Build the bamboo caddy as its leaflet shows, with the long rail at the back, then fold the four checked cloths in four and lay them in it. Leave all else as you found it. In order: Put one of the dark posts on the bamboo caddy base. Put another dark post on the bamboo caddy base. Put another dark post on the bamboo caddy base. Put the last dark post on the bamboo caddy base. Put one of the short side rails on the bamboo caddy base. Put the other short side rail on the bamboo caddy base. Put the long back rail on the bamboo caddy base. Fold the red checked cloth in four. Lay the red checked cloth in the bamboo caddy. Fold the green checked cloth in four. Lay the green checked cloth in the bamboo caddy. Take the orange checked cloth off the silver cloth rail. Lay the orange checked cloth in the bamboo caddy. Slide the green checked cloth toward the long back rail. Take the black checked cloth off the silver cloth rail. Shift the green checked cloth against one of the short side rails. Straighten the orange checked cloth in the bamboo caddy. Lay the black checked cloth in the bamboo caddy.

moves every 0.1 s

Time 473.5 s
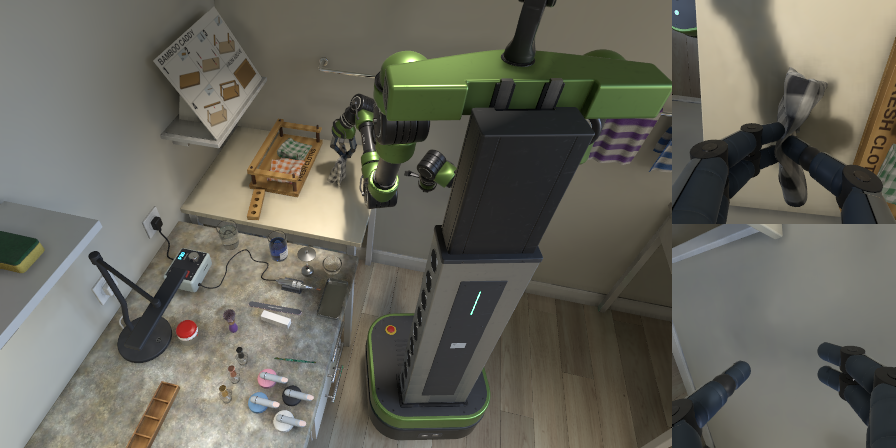C547 R592775573522547585512412545059t500461645i512538647m488537646e652752486 L511772599501600500403501522000t500507642i512492645m488492645e539747514

L495465501500502501500
L496473501
L498483500
Lt500492497
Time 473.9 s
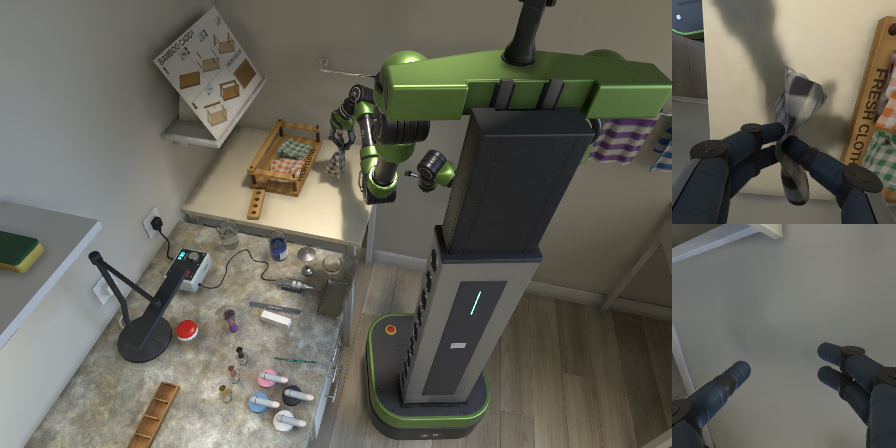C547 R592775573522547585512412545059t500461645i512538647m488537646e652752486 L510764599500600500403500524000t500507642i512492645m488492645e538745518

hold
hold
Li500508497
Lt500492496
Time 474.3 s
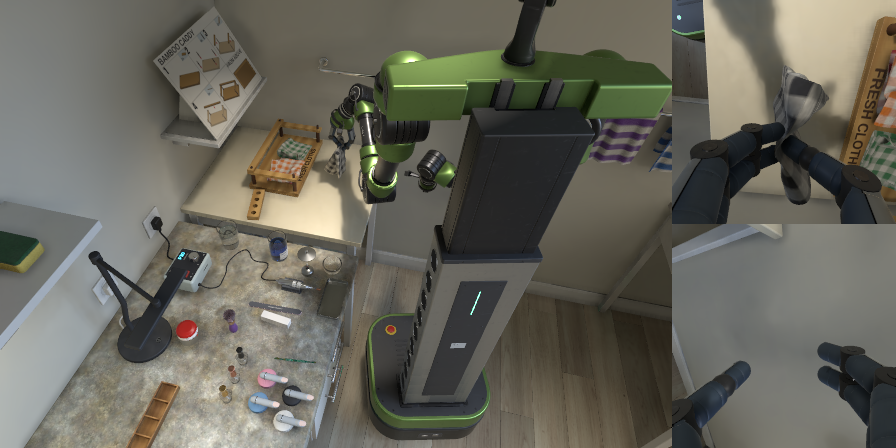C547 R592775573522547585512412545059t500461645i512538647m488537646e652752486 L510764599500600500403501524000t500507643i512492645m488492645e538745518

hold
hold
hold
hold
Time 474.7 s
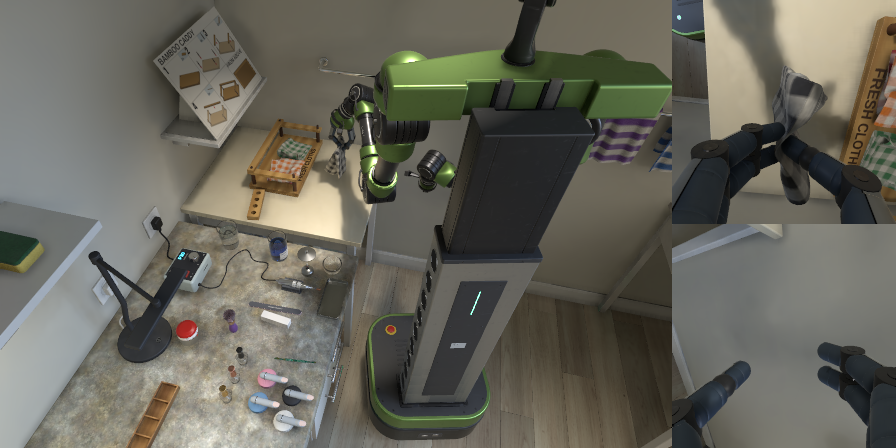C547 R592775573522547585512412545059t500461645i512538647m488537646e652752486 L510764599500600500403501524000t500507643i512492645m488492645e538745518

hold
hold
hold
hold
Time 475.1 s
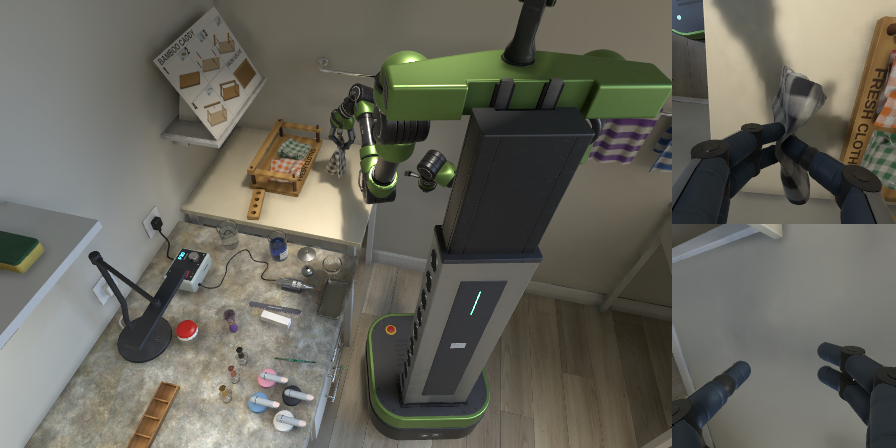C547 R592775573522547585512412545059t500461645i512538647m488537646e652752486 L510764599500600500403501524000t500507643i512492645m488492645e538745518

hold
hold
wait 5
L495496506501500501500
L489493514501501502500
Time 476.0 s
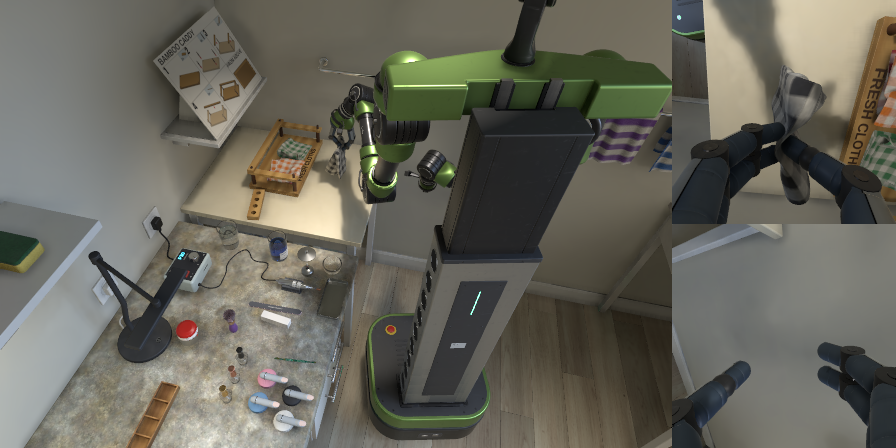C547 R592775573522547585512412545059t500461645i512538647m488537646e652752486 L510764600500600500403500524000t500507643i512492645m488492645e538745518

L480489524501501503500
L474486532501501504500
L469484537501501504500
L466483539502501505500
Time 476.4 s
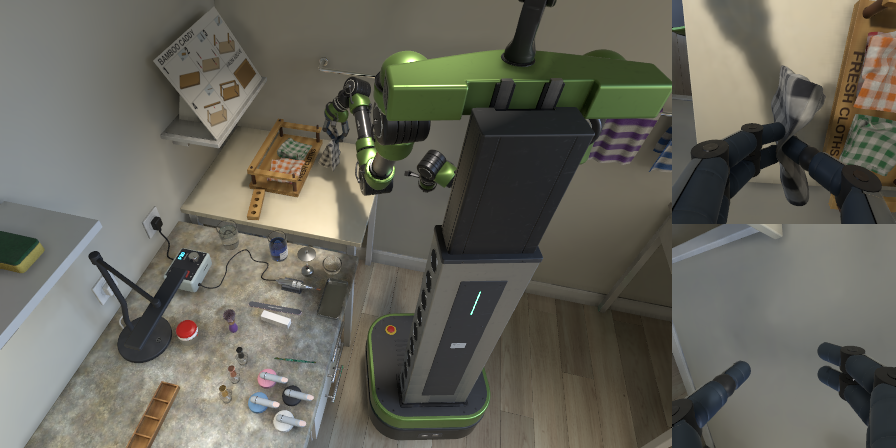C547 R592775573522547585512412545059t500461645i512538647m488537646e652752486 L503761608497600500403497525000t500507643i512492645m488492645e535741526

L465484539502501505500
L463486538502501505500
L461488536502500506500
L459491534502500506500
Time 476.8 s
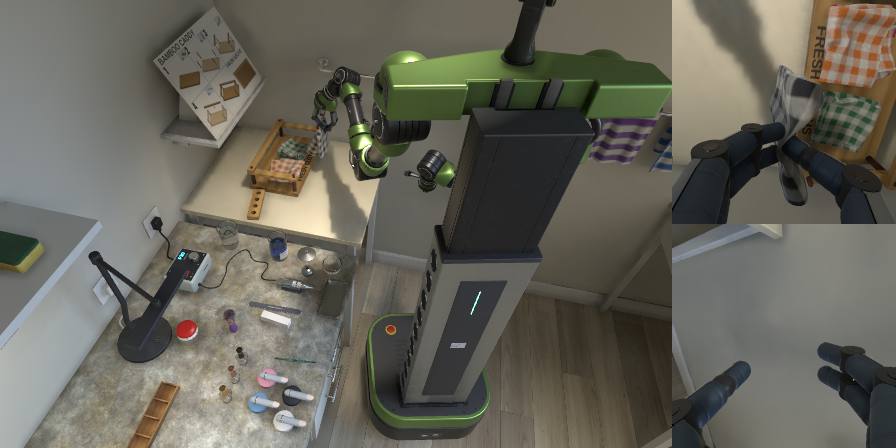C547 R592775573522547585512412545059t500461645i512538647m488537646e652752486 L491756621492600502404492526000t500507643i512492645m488492645e531734537

L457493533502500507500
L456495531503500508500
L454497528503500509500
L453499525504500511500
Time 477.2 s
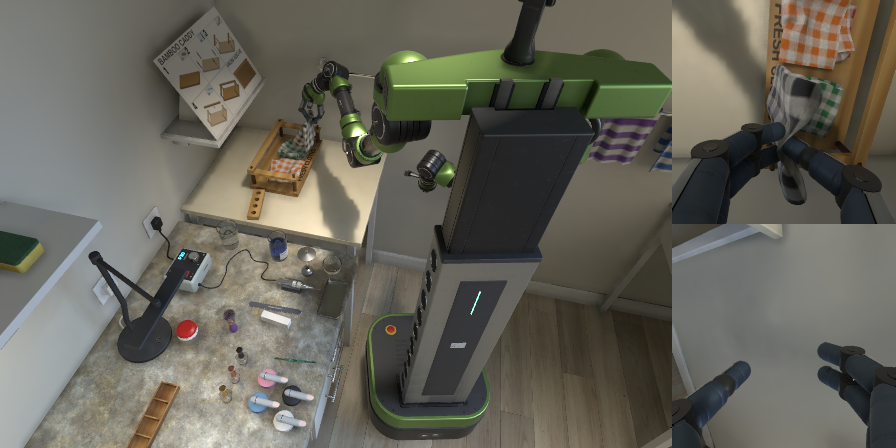C547 R592775573522547585512412545059t500461645i512538647m488537646e652752486 L477755631485599504404484525000t500507643i512492645m488492645e526727545

L451501521504500513500
L450502518504500514500
L453504515505500517500
L456505513506501519500
